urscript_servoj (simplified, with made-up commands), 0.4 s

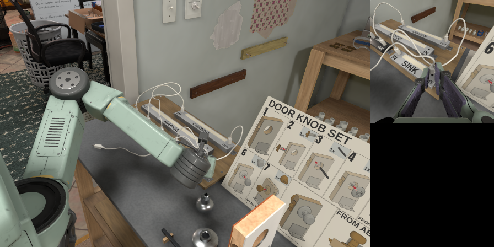R joints -59 113 87 138 120 97 -114, 700 43 79, 66 45 -60, 56 -83 0, 12. Torso joints 567. Base. Camera 220 -404 659, 55 62 -56, 77 -64 4
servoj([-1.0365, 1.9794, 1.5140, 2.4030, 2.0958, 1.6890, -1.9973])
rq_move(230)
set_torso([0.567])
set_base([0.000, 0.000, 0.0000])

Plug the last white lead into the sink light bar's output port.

servoj([-1.0155, 1.9558, 1.5779, 2.4099, 2.1477, 1.6856, -2.0299])
rq_move(255)
